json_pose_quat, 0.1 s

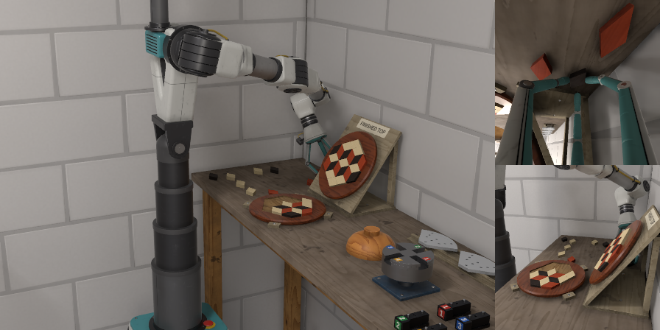R 610 43 820, 16 -49 -86, 96 -13 26, 36, tips 0 -25 200, 21 12 200, -21 12 200. Base. Camera -618 -1912 1596, 40 87 -30, 91 -42 0
{"arm": {"position": [0.610, 0.043, 0.820], "rotation": [0.250, 0.745, 0.611, -0.095], "gripper": 0.036, "thumb": [0.000, -0.025, 0.200], "index": [0.021, 0.012, 0.200], "middle": [-0.021, 0.012, 0.200]}, "base": [0.000, 0.000, 0.000]}

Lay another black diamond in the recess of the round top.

{"arm": {"position": [0.610, 0.042, 0.821], "gripper": 0.025, "thumb": [0.000, -0.020, 0.198], "index": [0.016, 0.009, 0.198], "middle": [-0.015, 0.009, 0.198]}}
